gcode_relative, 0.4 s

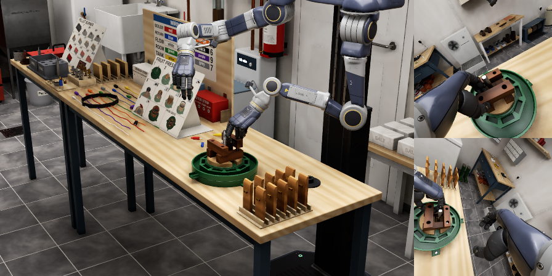R 501 -212 294, 0 0 -100, 64 76 0, 49, tips 15 15 124, 24 79 126, 6 79 125, -10 40 66, -22 39 59. L 394 -55 139, 1 -22 -97, -100 2 -1, 21, tips 13 -29 124, 23 -64 125, 6 -64 125, -10 -43 56, -22 -42 51. Base. Camera 1618 1647 979, -50 -78 -37, -84 54 -1

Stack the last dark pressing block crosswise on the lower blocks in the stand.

T2 G91 G1 X0.3 Y0.6 Z-14.2 A-0.2 B0.2 C0.4 S5.5
